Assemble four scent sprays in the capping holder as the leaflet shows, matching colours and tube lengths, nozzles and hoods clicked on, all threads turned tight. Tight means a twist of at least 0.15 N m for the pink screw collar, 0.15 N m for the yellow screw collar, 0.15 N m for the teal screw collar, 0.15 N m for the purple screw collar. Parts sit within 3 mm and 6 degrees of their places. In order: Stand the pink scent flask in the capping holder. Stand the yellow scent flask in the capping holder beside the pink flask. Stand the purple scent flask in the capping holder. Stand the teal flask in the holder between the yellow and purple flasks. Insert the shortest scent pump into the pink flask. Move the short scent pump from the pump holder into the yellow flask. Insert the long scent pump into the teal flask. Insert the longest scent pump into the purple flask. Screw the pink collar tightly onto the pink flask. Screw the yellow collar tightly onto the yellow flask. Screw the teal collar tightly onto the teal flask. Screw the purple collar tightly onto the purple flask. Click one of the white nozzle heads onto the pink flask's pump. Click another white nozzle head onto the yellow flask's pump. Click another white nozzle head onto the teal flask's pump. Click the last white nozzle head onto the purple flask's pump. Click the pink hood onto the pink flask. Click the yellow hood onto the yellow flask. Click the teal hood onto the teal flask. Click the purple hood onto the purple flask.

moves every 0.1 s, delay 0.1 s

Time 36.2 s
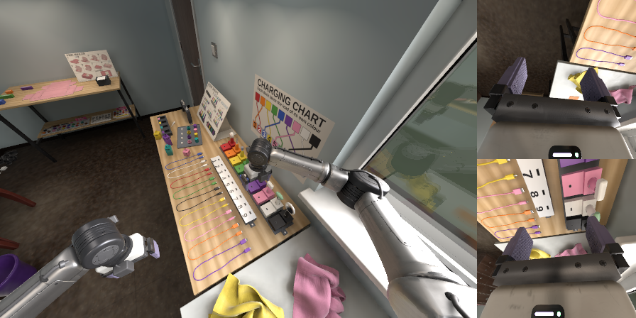C547 R518643349500600500589500546094e592605314 L424639276500600500589500546094e377601210 E473547

hold
R496498496499500502500 L505502497
R489494490498500505500 L512505492
R478489479497500510500 L524511483500501500500
R467484469496499515500 L535516475500502500500
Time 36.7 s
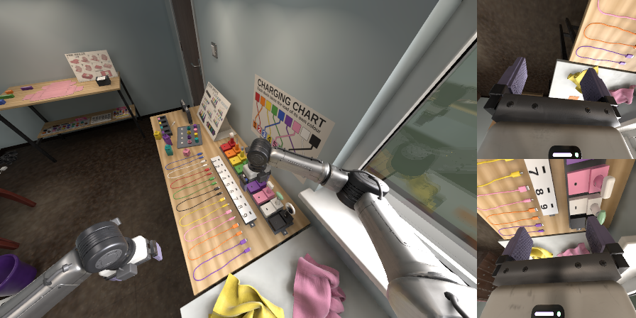C547 R515641346495600498589505546094e592605314 L428641274500600500589500546094e377602210 E473547

R461481463495499518500 L542519470500502500500
R459480461494499520500 L544519469500502500500
R459479462494499520500 L545519469500502500500
R459478462494499520500 L545519469
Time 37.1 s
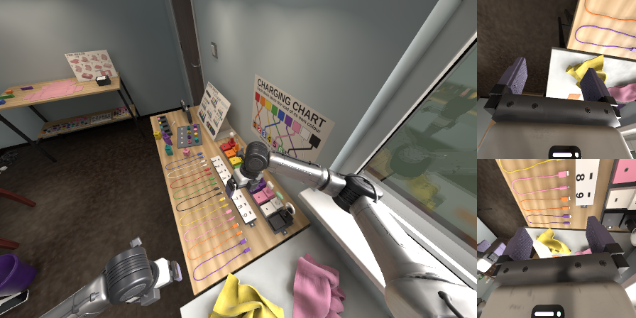C547 R501635333473596492585527546094e589609314 L442647264500600500590500543094e380609211 E473547

R459477462494500520500 L543519471499502500500
R459477463494500520500 L539517473e518522511
R460475467494499519500 L531513479500501499500e515517509
R461473472494499519500e480511498 L520509485500501499500
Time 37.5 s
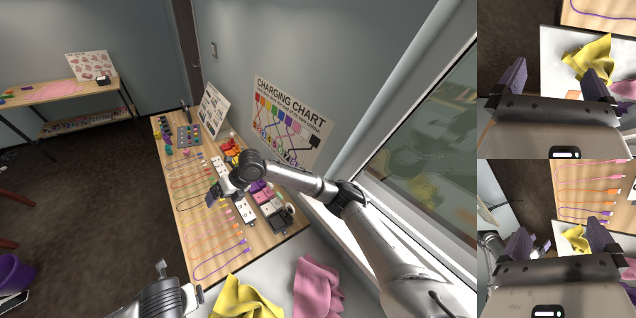C547 R484625317448584485573553543094e584615312 L460655251499600500591501541094e388619215 E473547

R462469479496499516500 L510505492
R464465486498500510500 L504502497
R466461495502501500500
R468457503506502492500
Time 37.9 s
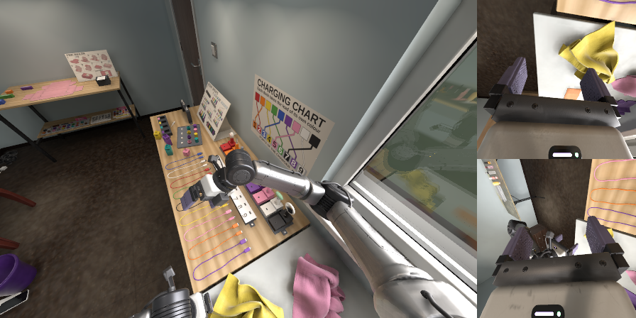C547 R466611308431570480559570540094e573617313 L466658247500600500591500540094e391622217 E473547

R470454511508503487500
R473453517508503486500
R476453520508503487500
R477453521508503487500
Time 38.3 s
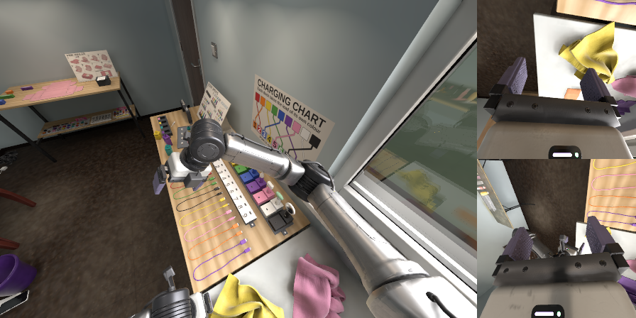C547 R454592313444582490572554544094e552599320 L466658247500600500591500540094e391622217 E473547

R477453522508502487500
R476452522508502487500
R476453522508503487500
R476453522509503487500
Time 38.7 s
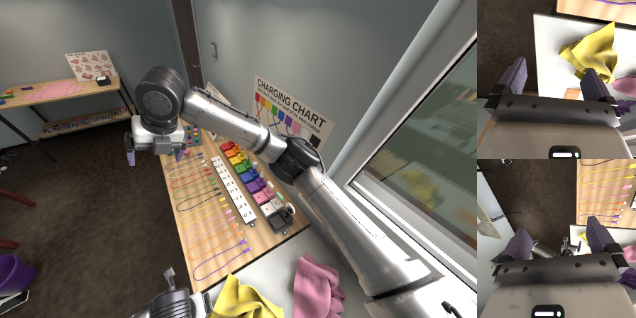C547 R445572322461592501582534546094e535576319 L466658247500600500591500540094e391622217 E473547

R478455521508502488500
R479457519507502489500
R484467515506502491500
R489478510505501494500
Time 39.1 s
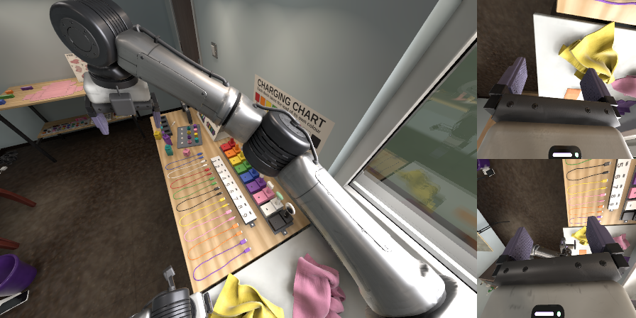C547 R436554330477597512588515546094e517552308 L466658247500600500591500540094e391622217 E473547

R495489507503501497500
hold
hold
hold
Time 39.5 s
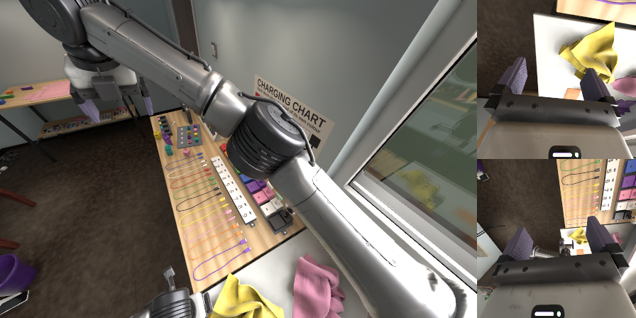C547 R434550332482597515589510545094e510544300 L466658247500600500591500540094e391622217 E473547

hold
hold
R499500501
hold
R499500500
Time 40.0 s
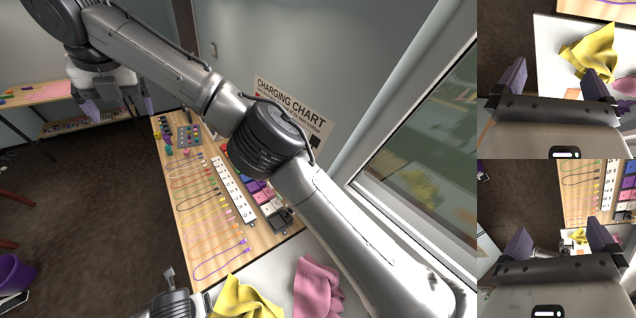C547 R434550332481597515589510545094e510544300 L466658247500600500591500540094e391622217 E473547

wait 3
B503500499
B508500497
B514500494
B519500492
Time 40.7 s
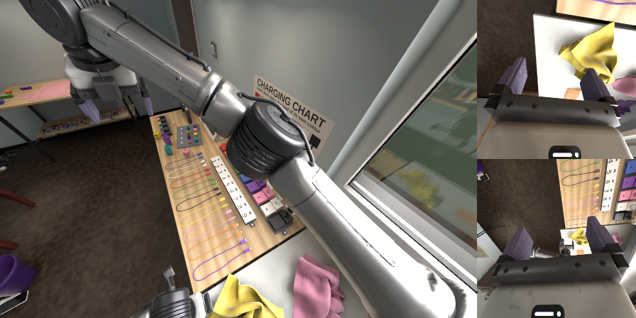C547 R433550332481597515589510545094e509544301 L466658247500600500591500540094e390622218 E473547

B524500490
B529500489
B535501487
B540502484
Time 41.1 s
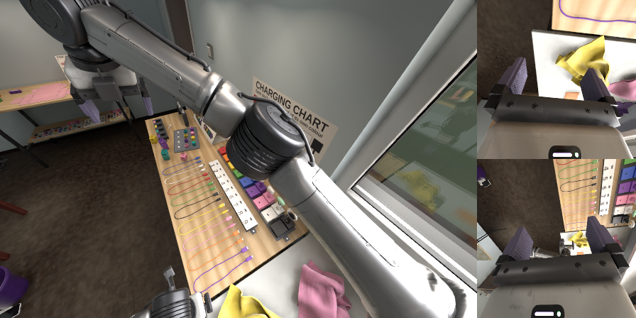C547 R433550332481597515589510545094e510544300 L466658247500600500591500540094e391622217 E473547

B544502482
B548502480
B553503479
B557504478
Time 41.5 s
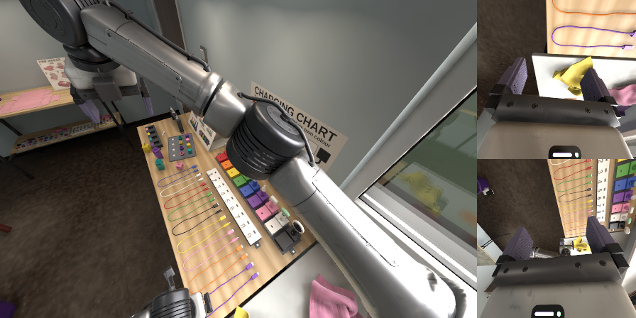C547 R433550332481597515589510545094e509544303 L466658247500600500591500540094e390622220 E473547

B561506476
B564507475
B567509474
B570510473
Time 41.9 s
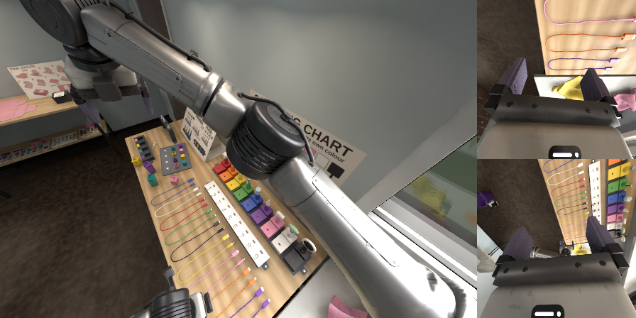C547 R433550332481597515589510545094e510544300 L466658247500600500591500540094e391622217 E473547

B572512471
B574514471
B575516470
B576517470
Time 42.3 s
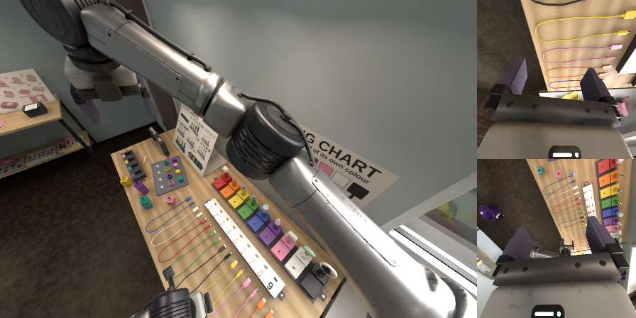C547 R433550332481597515589510545094e510544300 L466658247500600500591500540094e391622217 E473547

B575519470
B575521470
B574522470
B574524470
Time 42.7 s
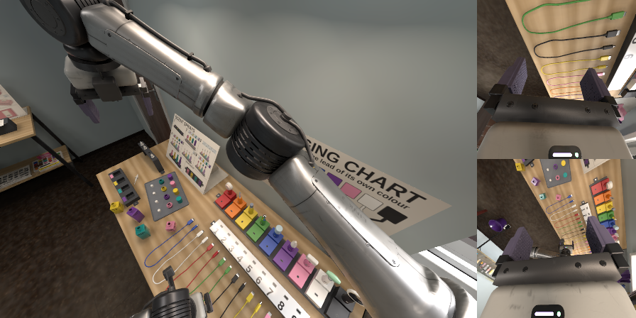C547 R433550332481597515589510545094e510544300 L466658247500600500591500540094e391622217 E473547

B572525470
B570526471
B567527472
B564528473
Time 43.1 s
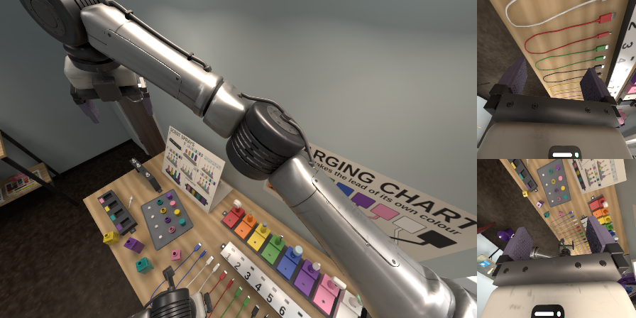C547 R433550332481597515589510545094e510544300 L466658247500600500591500540094e391622217 E473547

B562528474
B558527475
B555527476
B550526477
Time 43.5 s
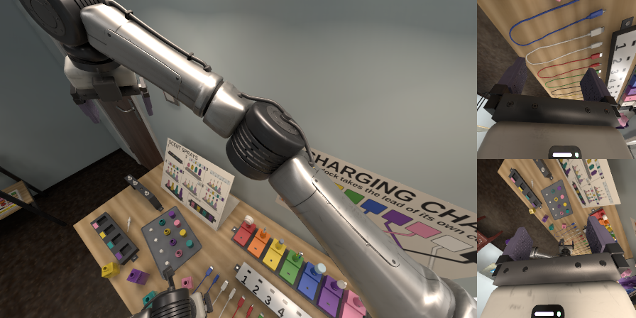C547 R433550332481597515589510545094e508544302 L466658247500600500591500540094e388622220 E473547

L501500499 B547525479
B542523481
B538522483
B533520484
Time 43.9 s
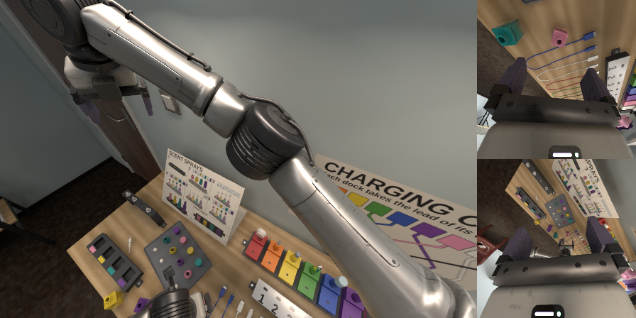C547 R433550332481597515589510545094e510544300 L466658247500600500591500540094e391622217 E473547

B529518486
B525515488
B520513491
B515510493
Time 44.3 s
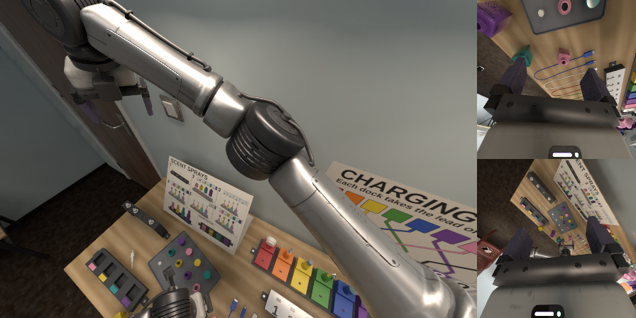C547 R433550332481597515589510545094e510544300 L466658247500600500591500540094e391622217 E473547

B511507495
B506504497
hold
hold
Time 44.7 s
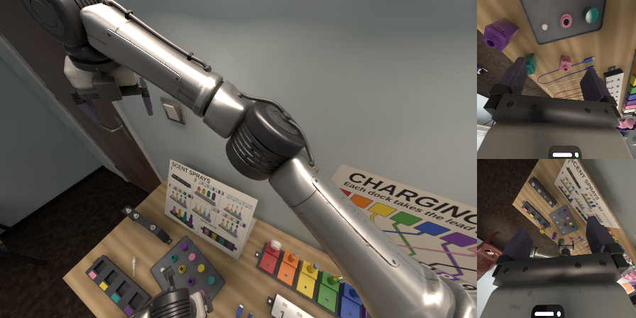C547 R433550332481597515589510545094e510544300 L466658247500600500591500540094e391622217 E473547

hold
hold
hold
hold
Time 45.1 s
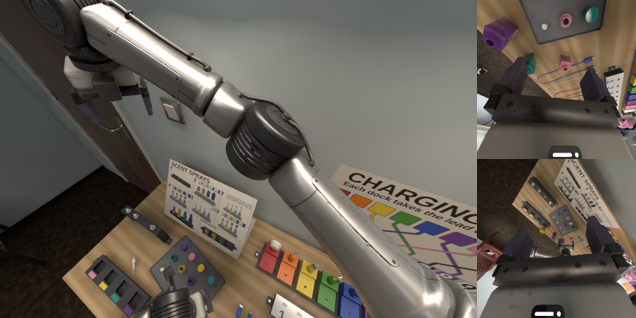C547 R433550332481597515589510545094e510544300 L466658247500600500591500540094e391622217 E473547

hold
hold
E513506
E539517
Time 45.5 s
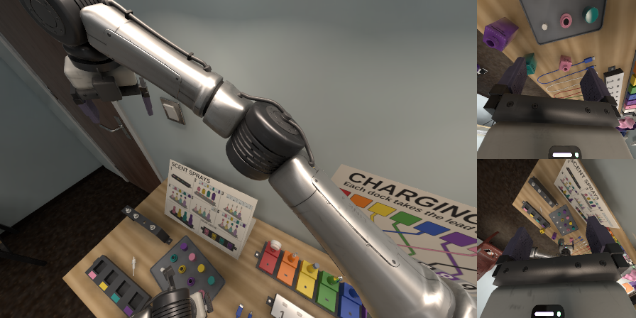C547 R434550332481597515589510545094e510544300 L466658247500600500592500540094e391622217 E473547

E574532
E606545
E629555
E636558
